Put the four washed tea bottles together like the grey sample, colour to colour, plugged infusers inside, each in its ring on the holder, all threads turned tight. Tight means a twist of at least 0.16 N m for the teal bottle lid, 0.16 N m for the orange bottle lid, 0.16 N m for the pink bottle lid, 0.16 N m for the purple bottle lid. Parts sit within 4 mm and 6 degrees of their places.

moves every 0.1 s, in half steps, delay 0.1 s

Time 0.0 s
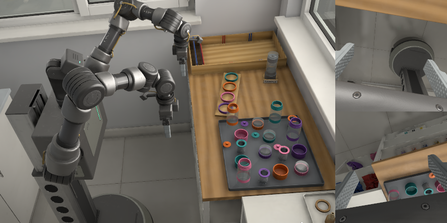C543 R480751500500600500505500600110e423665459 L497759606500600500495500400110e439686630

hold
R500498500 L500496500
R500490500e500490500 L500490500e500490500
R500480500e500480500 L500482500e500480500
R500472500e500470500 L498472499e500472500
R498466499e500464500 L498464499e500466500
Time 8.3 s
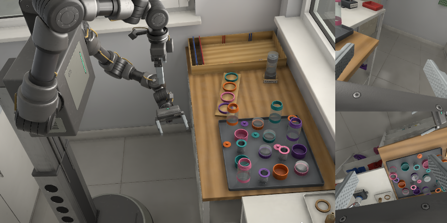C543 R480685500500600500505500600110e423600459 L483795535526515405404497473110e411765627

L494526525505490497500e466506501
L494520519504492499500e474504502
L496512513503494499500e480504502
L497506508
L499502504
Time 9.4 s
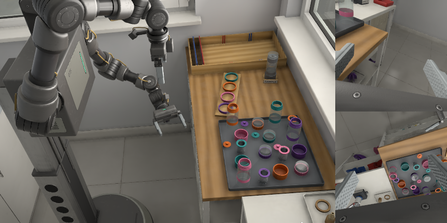C543 R480685501500600500504500600110e423600459 L481801542534517408406500465110e402767628

B500500530
B500500540
L499500504 B500500548
R499500504 B500500555
B500500563
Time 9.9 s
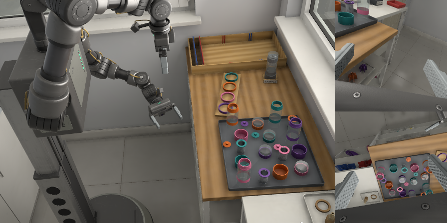C543 R481686516500600500491500600110e430600466 L477801557547517413412500453110e389767631

B500500569
R499498502 B500500573
L499500502500498500500 B500500577
B500500579
R498500499 B500500580
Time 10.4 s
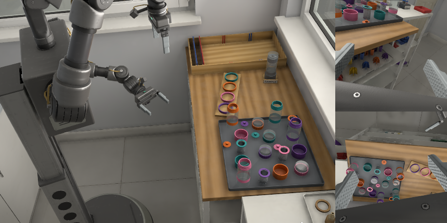C543 R477685548500600500464500593110e441600485 L462801586569518430429500430110e358767633

B500500579
B500500577
B500500575
B500500569
B500500563
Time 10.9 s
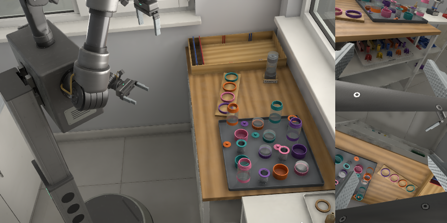C543 R464685579500600500439500579110e448600508 L438801610586517453452500412110e325767625

B500500557
B500500550
B500500541
L503500499 B500500531
R503500497 B500500521
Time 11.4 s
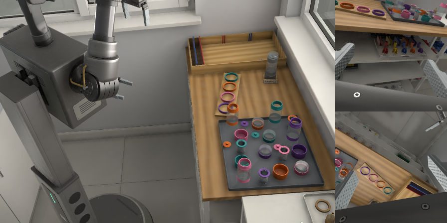C543 R451685596500600500425500566110e448600525 L420801622594517470469500405110e304767615

L503500497500502500500 B500500510
B503500502
B510500497
L502500501 B521500495
B531500492
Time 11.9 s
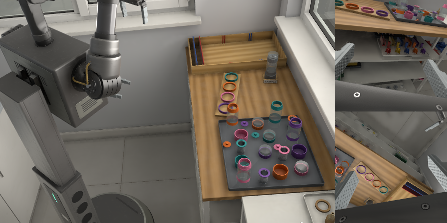C543 R450685599500600500423500564110e449600529 L419801625594517471471500404110e302767614

B540500490
B549499488
B556499487
R504500499 B561499487
B564499487
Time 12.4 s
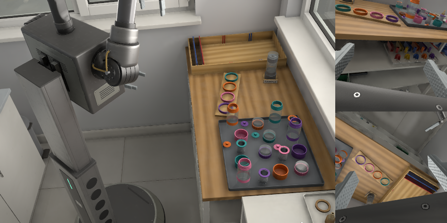C543 R471685615500600500426500567110e464600543 L440801642593517468467500406110e321767634

B567499485
B568499485
B566499485
B564499485
B560499486
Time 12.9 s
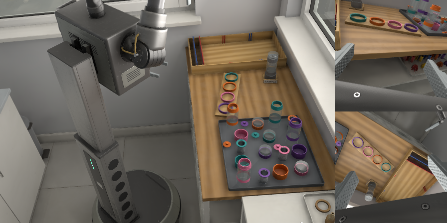C543 R500686637500600500430500571110e489600565 L471801665591517462462500408110e351767663

B554499488
B547499490
B539500493
B529500495
B519500495
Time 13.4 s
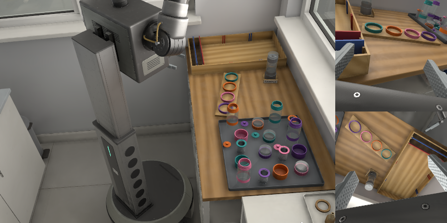C543 R522686651500600500433500574110e509600581 L494801681589518459458500409110e376767685

B509500497
hold
hold
hold
hold
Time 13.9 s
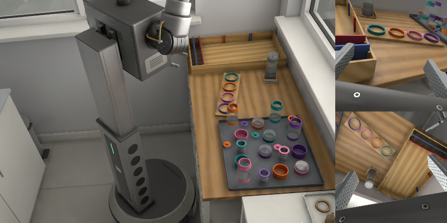C543 R524685652500600500433500574110e513600583 L497801682589517458457500409110e380767689

hold
hold
hold
hold
hold
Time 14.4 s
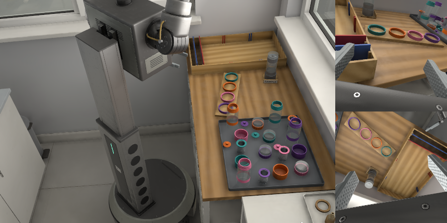C543 R525685652500600500433500574110e513600583 L497801682589517458458500409110e380767689

R515520486500508500500e528506492
R533542471500516500500e561516486
R547562454500522500500e589526479
R554572444500526500500e603538475
R554578438500528500500e600544472
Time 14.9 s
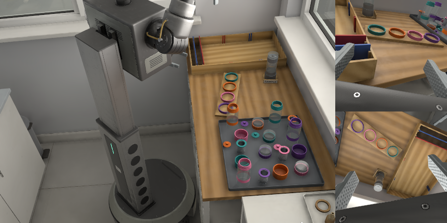C543 R532695645500600500443500582110e525603581 L497801683589517458458500409110e380767689

R552578437500530500500e592548469
R546578437500530500500e588552468
R543580438500528500472e590562464
R542580436500528500500e588572464
R541582432498530499500e583576460
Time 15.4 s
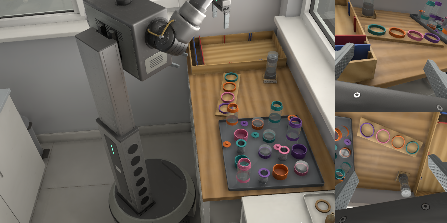C543 R545717629500600500468499595108e551617572 L497801682589517458458500409110e380767689

R539582433500530500500e575580457
R535582433500528500500e571586452
R531580432500528500500e561586449
R528582429498530499500e554588446
R526582428498530499500e547588442
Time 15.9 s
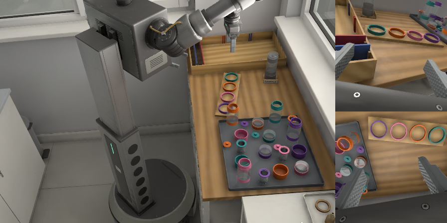C543 R555739610499600500495500600082e571639559 L497801682589517458458500409110e380767689

R524582428500528500500e535582440
R522582427501528498500e530588434
R516582425501530498500
R514582427500530500500
R512584426500528500500e505580428
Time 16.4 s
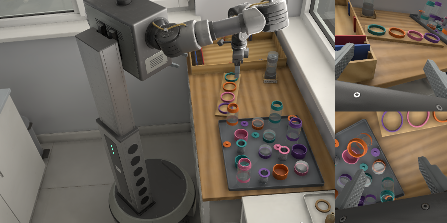C543 R561762591500600500523500597082e580663542 L497801682589517458458500409110e380766689

R509582427500528500500e498580423
R505582426500528500500e491574425
R504582423500530500500e485572424
R502582425501530498500
R497582425501530498500
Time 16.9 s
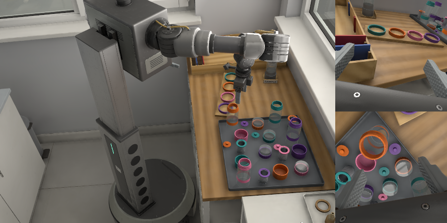C543 R563785570499600500548500588082e579683522 L497801682589517458458500409110e380767689

R495582425500528500500e469552435
R495582427500528500500
R493580430500528500500
R493570445500524500500
R495554463501518498500
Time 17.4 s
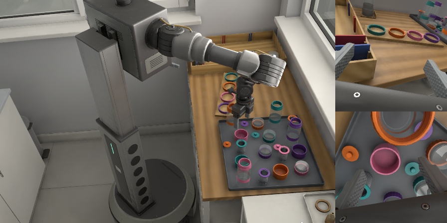C543 R562807551499600500569501572082e572696506 L497801682589517458457500409110e380767689

R497530482
R497508495500502500500
hold
hold
R500512500
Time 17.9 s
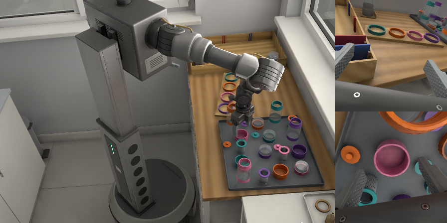C543 R561812547500600500574500568082e570699504 L497801682589517458458500409110e380767689

R501526503
R501536503
R501538503
R500534500
R500526500
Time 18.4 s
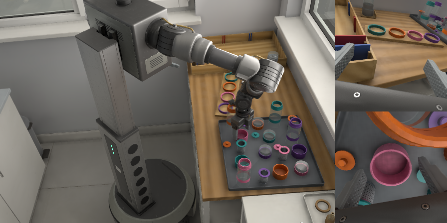C543 R561820548500600500573500568082e571703507 L497801682589517458458500409110e380767689

R500514500
hold
R500500500
R500500500500500500470
hold
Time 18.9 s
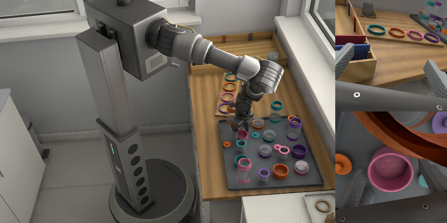C543 R561823548500600500573500568082e572705509 L497801682589517458458500409110e380767689

hold
hold
hold
hold
R500470500
R500438500
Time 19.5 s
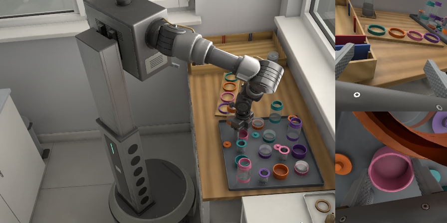C543 R561823548500600500573500568062e572705509 L497801682589517458458500409110e380767689

R498412499
R497398501
R500390506e488448467
R499390515
R497396535
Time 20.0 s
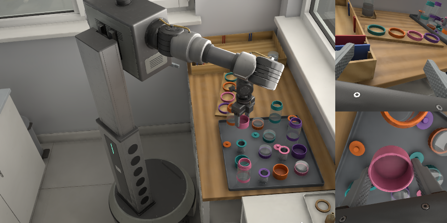C543 R561797549500600500573499568062e568693499 L497801682589517458457500409110e380767689

R495406553
R493432578
R492458601
R491488611e554488629
R491510611e545494633
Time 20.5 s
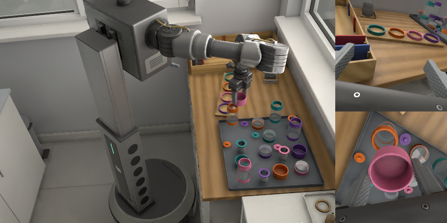C543 R559778568500600500574500568062e576686512 L497801682589517458458500409110e380767689

R490526608
R489538604
R488548601
R490554596
R491560592
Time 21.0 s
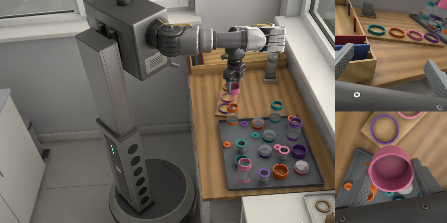C543 R556788596500600499574501568062e583690547 L497801682589517458458500409110e380767689

R491568590
R492574582
R493576571
R496572551
R499558529
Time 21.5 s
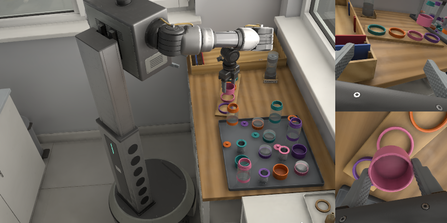C543 R554807618499600499574501568062e578704571 L497801682589517458458500409110e380767689

R501534511
hold
hold
hold
hold
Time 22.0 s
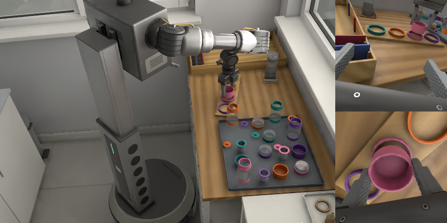C543 R554813621500600500574500568062e576710575 L497801682589517458457500409110e380766689

hold
R502514501e498502506
R501530503
R499536502
R500532500
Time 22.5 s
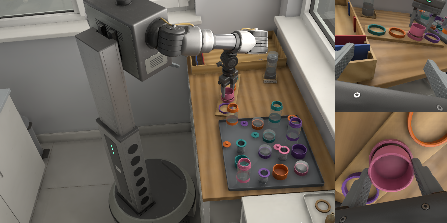C543 R554817621500600500573500568062e575711576 L497801682589517458458500409110e380767689

R500520500
hold
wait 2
R498502499500500500517
hold
hold
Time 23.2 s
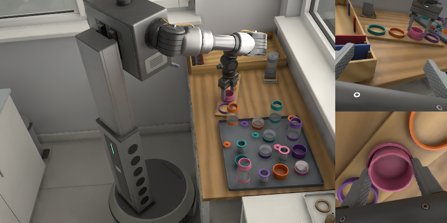C543 R554821621500600500574500568062e574714577 L497801682589517458458500409110e380767689

hold
hold
hold
R500494500
R501472498500504500500
R501446496500508500500
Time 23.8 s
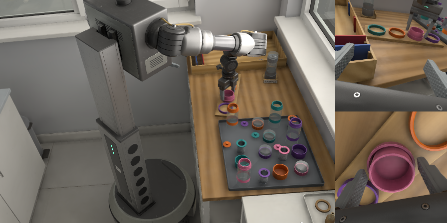C543 R554821621500600500574500568079e574714577 L497801682589517458458500409110e380767689

R501420485500514500500
R499406472500520500500
R500408454500524500500
R501418433500524500500
R502432417500524500500
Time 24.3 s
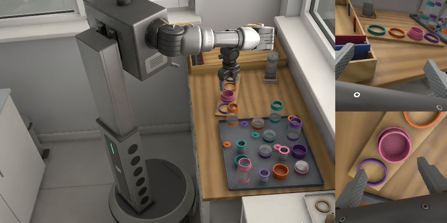C543 R554800615500600500583500557079e580702569 L497801682589517458457500409110e380767689

R502448404499524502503
R500464397499524502500e508468399
R501476393498524499500
R500486391498522499500
R500494392499522502500
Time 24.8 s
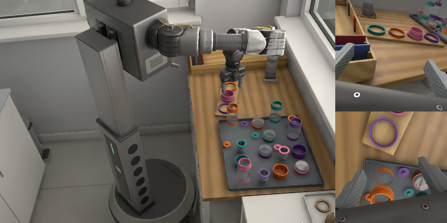C543 R555787590501600501593499537082e583692543 L497801682589517458457500409110e380767689

R500504391499524502500
R502508391498524499500
R502512391498524499500
R500518392500522500500
R501522395500522500500
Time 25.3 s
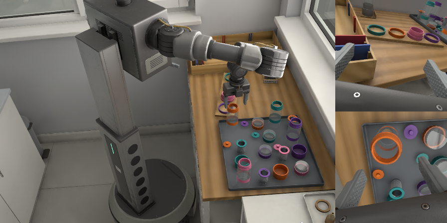C543 R555788561500600500599500516082e574692510 L497801682589517458457500409110e380767689

R501526395500524500500
R501530395500524500500
R502534398500524500500
R502536399500522500500
R501542401500522500500
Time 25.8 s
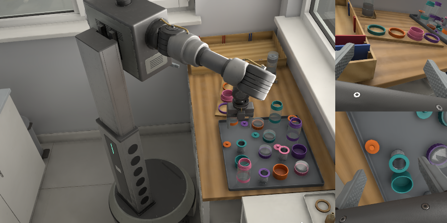C543 R556796533500600500600500494082e556690482 L497801682589517458457500409110e380767689

R501548408500524500500
R500552416500522500500
R502552437500518500500
R502548461501514498500e519506513
R502530482e518504514
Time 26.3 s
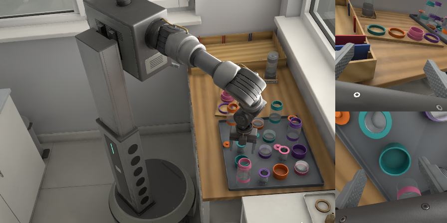C543 R556809509499600500597501474082e547687475 L497801682589517458457500409110e380767689

R499508496500502500500
R499498502
hold
hold
hold
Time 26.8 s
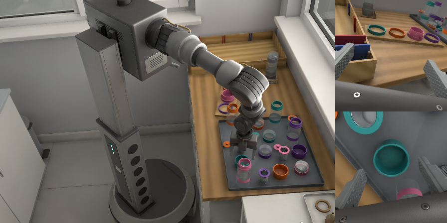C543 R556813507500600500596500471082e549688477 L497801682589517458457500409110e380767689

R500514500
R500526500
R500534500
R500536500
R500534500
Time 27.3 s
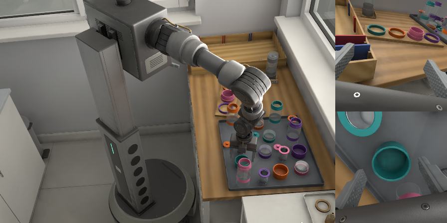C543 R556817507500600500596500471082e552691479 L497801682589517458458500409110e380767689

R500528500
R500516500
R500504500
hold
R500498500500500500471
